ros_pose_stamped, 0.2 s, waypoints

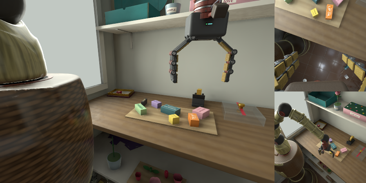R 127 -501 249, 0 0 -100, 0 -100 0, 132. Base. Camera -268 -357 330, 96 10 -27, 9 -100 -2
pose: {position: {x: 0.1271, y: -0.5009, z: 0.2489}, orientation: {x: -1.000, y: 0.000, z: 0.001, w: 0.001}}
gripper: {position: 0.1320}
base: {forward: 0.0000, left: 0.0000, turn_left: 0.000}

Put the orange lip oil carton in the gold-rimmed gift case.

pose: {position: {x: 0.1268, y: -0.5004, z: 0.1874}, orientation: {x: -1.000, y: 0.000, z: 0.001, w: 0.000}}
base: {forward: 0.0002, left: 0.0000, turn_left: 0.000}
